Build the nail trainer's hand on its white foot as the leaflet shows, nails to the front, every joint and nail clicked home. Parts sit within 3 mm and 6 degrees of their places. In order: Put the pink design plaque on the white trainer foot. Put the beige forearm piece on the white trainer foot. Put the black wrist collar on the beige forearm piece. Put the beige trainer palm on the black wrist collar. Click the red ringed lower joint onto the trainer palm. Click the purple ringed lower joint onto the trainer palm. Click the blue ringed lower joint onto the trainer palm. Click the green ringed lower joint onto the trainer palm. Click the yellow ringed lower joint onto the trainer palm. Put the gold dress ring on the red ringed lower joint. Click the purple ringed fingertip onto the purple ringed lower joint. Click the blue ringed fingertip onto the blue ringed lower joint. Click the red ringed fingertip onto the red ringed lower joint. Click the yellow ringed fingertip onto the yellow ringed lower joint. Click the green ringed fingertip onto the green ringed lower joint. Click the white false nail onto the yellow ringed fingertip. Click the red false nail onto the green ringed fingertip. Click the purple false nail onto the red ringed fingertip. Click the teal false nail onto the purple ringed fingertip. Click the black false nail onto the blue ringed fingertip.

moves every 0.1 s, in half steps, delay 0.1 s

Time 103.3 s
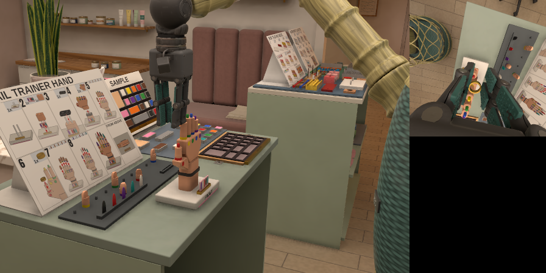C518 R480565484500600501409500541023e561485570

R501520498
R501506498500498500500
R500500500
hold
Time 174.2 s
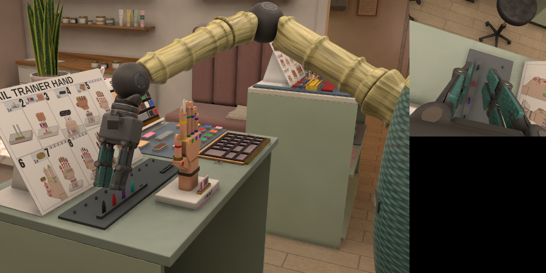C518 R446599478483591461408500540028e542517580

R500528500
R500524500
R503514500
hold
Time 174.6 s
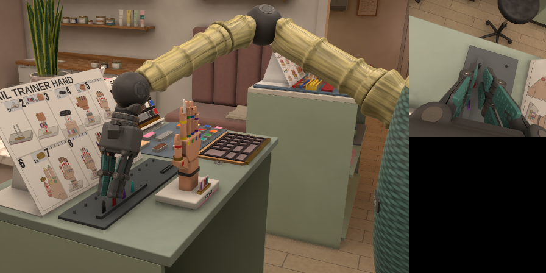C518 R446605478483591461408500540013e540519579

hold
R498500499500500500487
R498500499
hold
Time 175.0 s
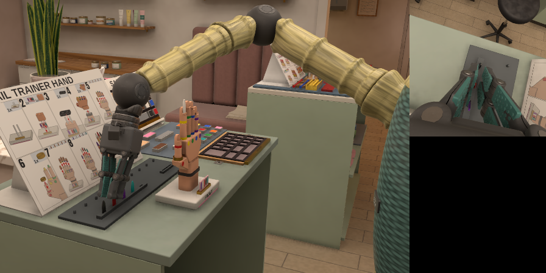C518 R446605478483591461408500540004e540519579

hold
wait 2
R500480500
R503458500e511488506
R516436505e524478514
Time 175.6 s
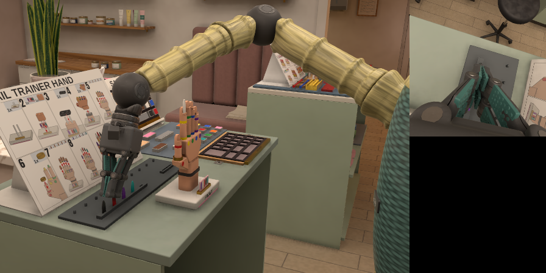C518 R446604478483591461408500540001e541518579

R530422514e536466519
R539410518e549460526
R544408519e550462527
R545412520e551466525
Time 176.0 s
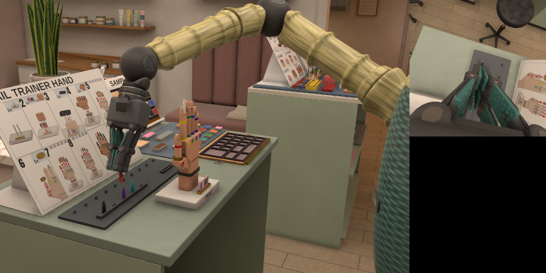C518 R452587481483591461408500540001e548511583

R546412519e551466523
R546410519e551468523
R546408519e551470523
R548410520e551472520
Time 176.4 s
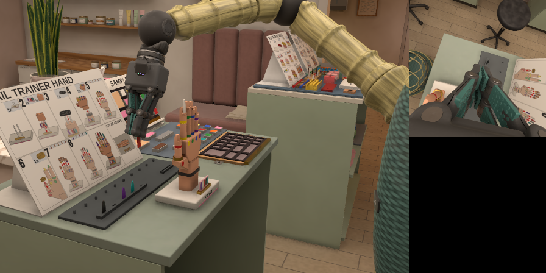C518 R462568485483591461408500540001e560504589

R547410522e552474518
R549412521e552476518
R555420523e554480522
R566436529e560488530
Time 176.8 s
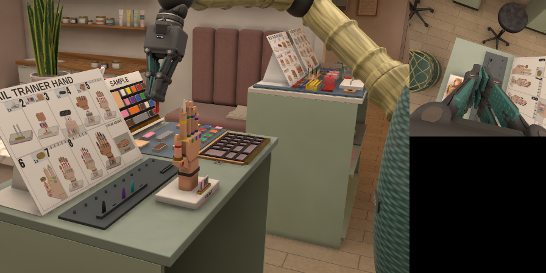C518 R472548490483591461408500540001e571498593

R572460534e565498537
R563498530e553510537
R548532520e535520533
R524542509
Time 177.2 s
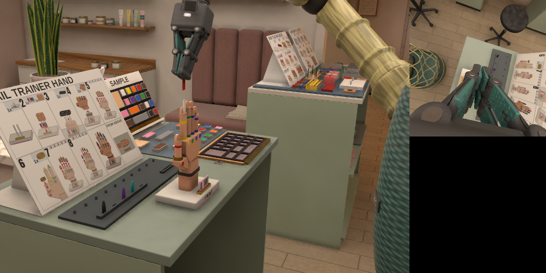C518 R487539497482591461408499540001e584497600

R508536503
R501520498
hold
hold
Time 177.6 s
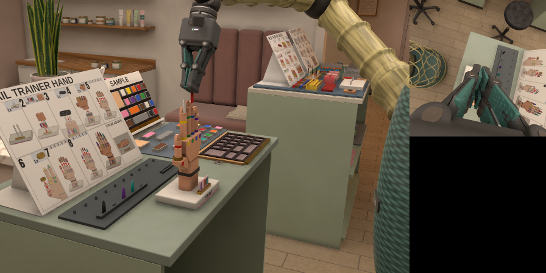C518 R490547498484591461408500540001e586500603

R495502503
R488508506
R488512506
R493512502
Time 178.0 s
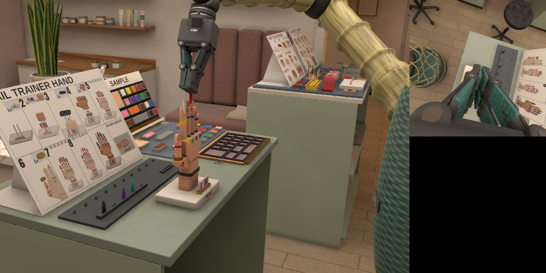C518 R489547499483591461408500540001e586500603

R499512502500500503500
R500512500
R500508500500500500500
hold
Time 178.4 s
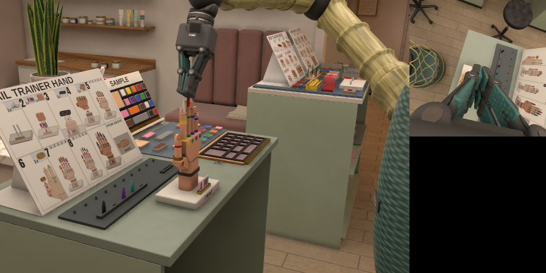C518 R488550499482591461408499540001e586501604

hold
R501510498
R501514498
R500516500
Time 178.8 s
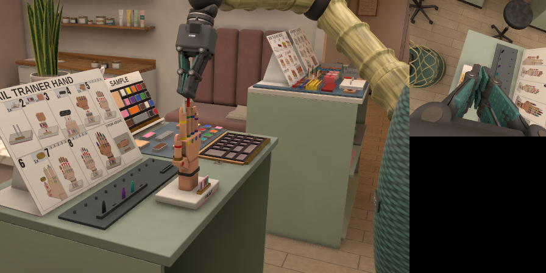C518 R488550499483590461408500540001e586501604

hold
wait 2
R497508500
R497502500
R498496499
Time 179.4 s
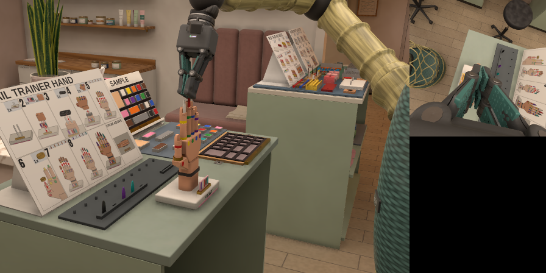C518 R488551499483590461408499540001e586501604

R498490499
hold
R501494498
hold
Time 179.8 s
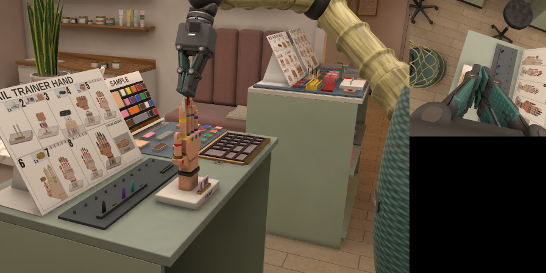C518 R488549499483591461408500540001e586501604

hold
R500502500
R500506500500500500510e496508505
R501504498500500500507
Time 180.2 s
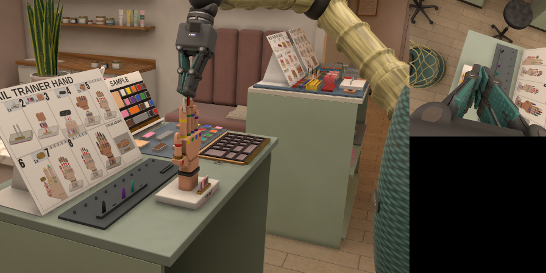C518 R488550499483591461408500540001e586501604

hold
hold
hold
hold
R500484500
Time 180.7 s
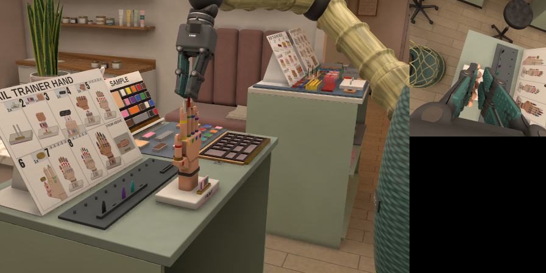C518 R488550499483591461408500540013e585502604

R496466499501500498503
R473462489507500498500
R449476477512500494506
R434514473516500492500e432474441
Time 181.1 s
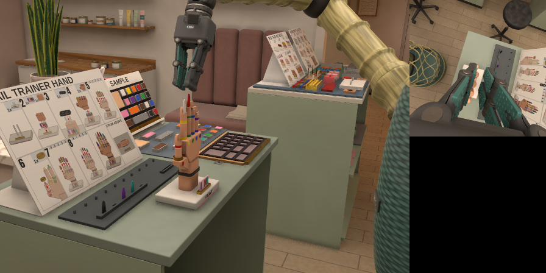C518 R486544499484591463408500540016e584498601

R431550474518500494500e425488440
R438574479515500494500e429500448
R446582481514500496505e435508456
R452586483512500497500
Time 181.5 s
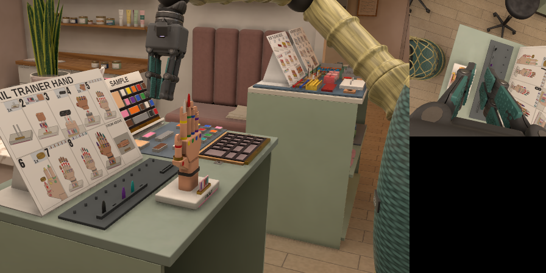C518 R472553493489596474408501540019e568495588

R454590484511500496500
R455590482510500497500
R454590484510500497504e441522458
R454590484512500497500e440528457
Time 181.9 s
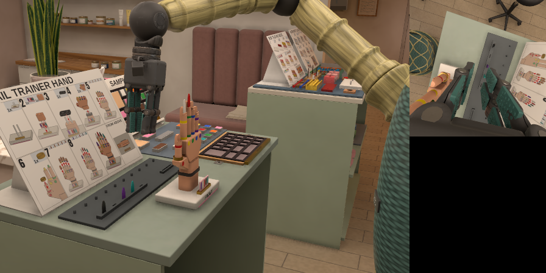C518 R461572490493598482408500539024e555498579

R456590485512502497500e439528454
R461582485510500497500e448526459
R470572489507500498500e458526466
R484556495e474522482
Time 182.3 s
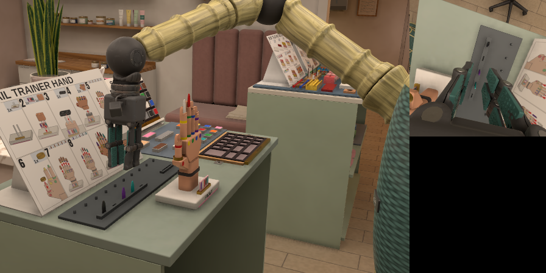C518 R451591486496599490408500539028e542504569

R494538498e488514496
R500518500e496506499
hold
hold
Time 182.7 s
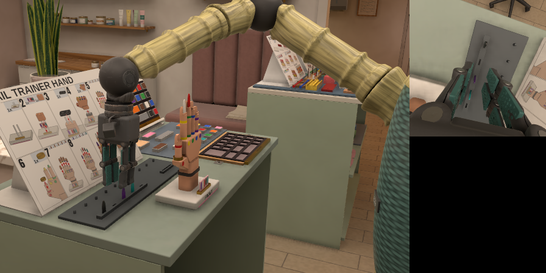C518 R449600486497600492408500540028e538507567

hold
R503512500502500501485
R503524500
R501528498500500500500
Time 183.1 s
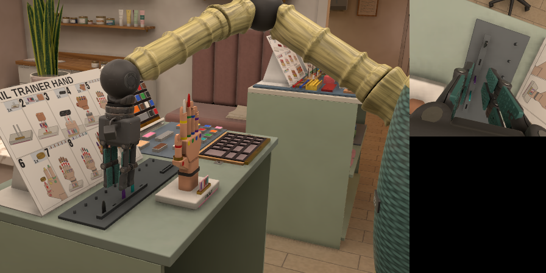C518 R450602486496600492408499540019e538507566

R498524499
R500514500
hold
hold
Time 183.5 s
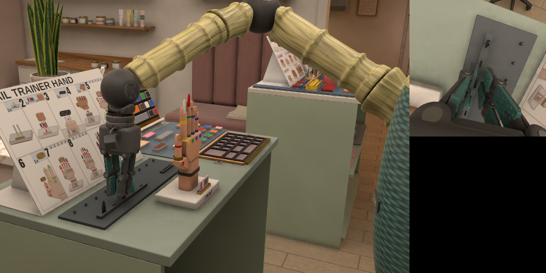C518 R449606486496600492408500540013e536509566

R500498500500500500487
hold
hold
hold
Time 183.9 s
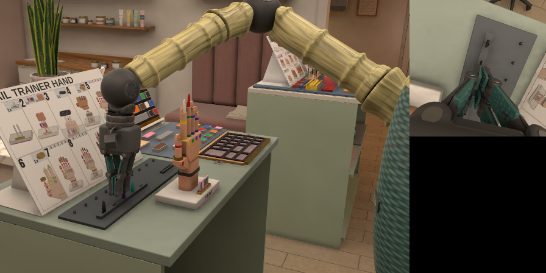C518 R450606486496600492408500540001e536509566

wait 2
R500480500e503498505
R503456500e511488506
R520430498e525468507
R538414494e538456510
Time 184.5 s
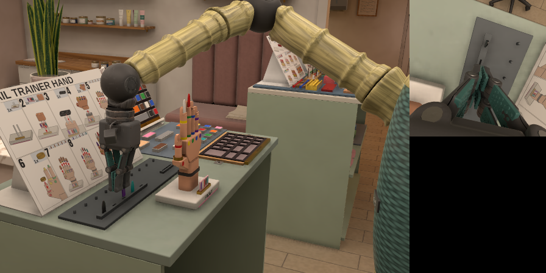C518 R450601486496600492408500540001e538508567

R549406496e546452513
R555406495e549452516
R555406495e548454513
R555406495e550456511
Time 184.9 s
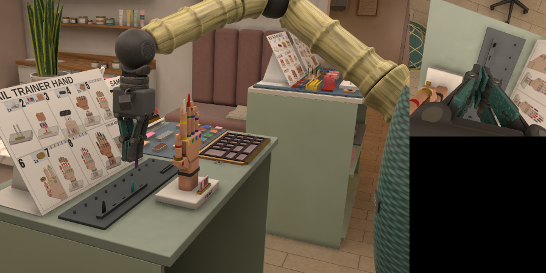C518 R459582485495600492408499540001e548497570

R559408493e551460513
R565416495e553462514
R573442494501502498500e550468517
R576470494e545478520
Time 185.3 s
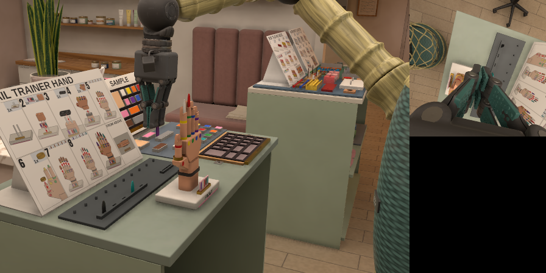C518 R472562484495600492408499540001e559488573

R552502495
R521524499
R504522498
hold
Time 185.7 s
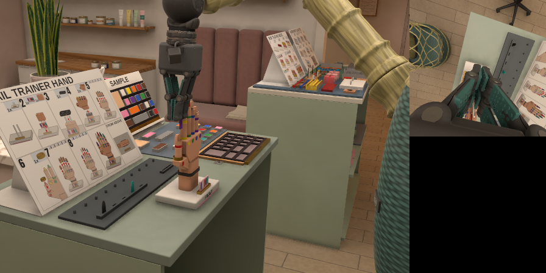C518 R483561483496600493409499541001e565485576

hold
hold
R498508509
R496516518
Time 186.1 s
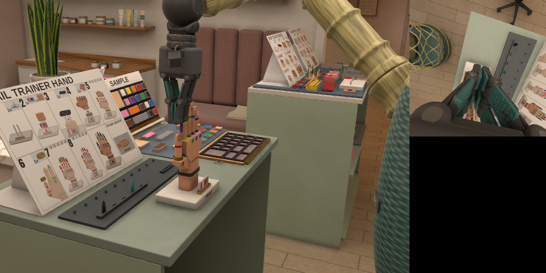C518 R484561483496600492409499541001e565486576

R496520515498500499500
R494520508
R496518502
R498516499
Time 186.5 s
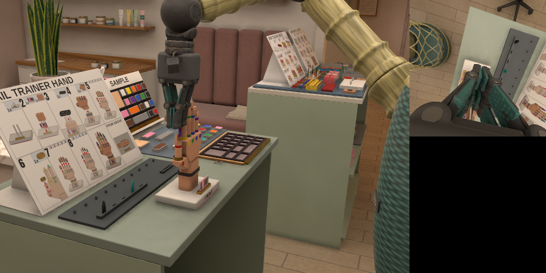C518 R483565486497600492409500541001e565488578

R500512497503500500500
R498508496
R497506495504500498500
R497504495506500499500
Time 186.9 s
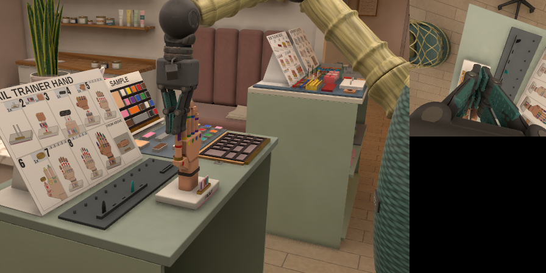C518 R482568486497600493409500541001e564488577

R498504493506500499500
R499504494505500497500
R498506496505500497500
R497506495506500499500
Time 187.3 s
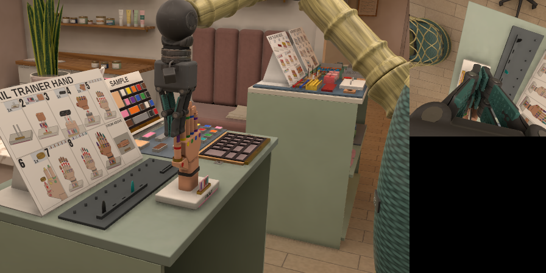C518 R482569485499600497409500541001e562486574

R498504496503500500500
hold
hold
R500510500500500500500e493510505
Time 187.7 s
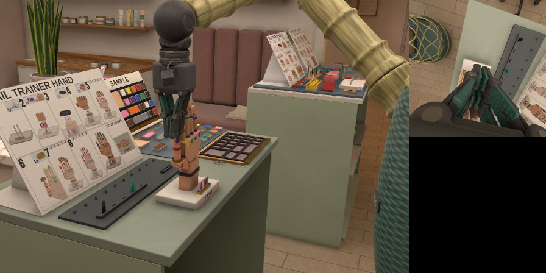C518 R481569484499600499409500541001e561485571

R500516500
R500516500
hold
R500514503
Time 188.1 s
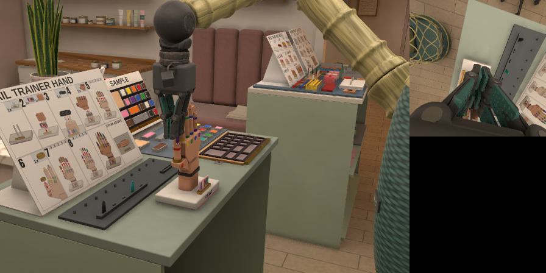C518 R481570484499600500409499541001e560486572

hold
R500512503
R500506503
R500500503497500500500
R501498506494500501500
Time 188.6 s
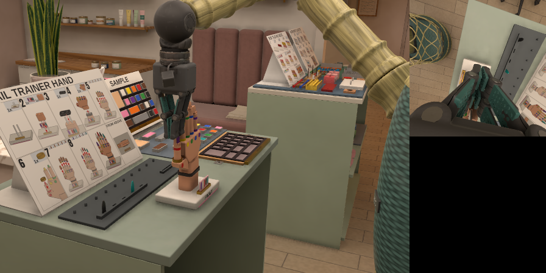C518 R482570484499600500409499541001e560486572

R502496507493500502500
R504496508492500504500
R504496508492500504500
R504496508493500502500
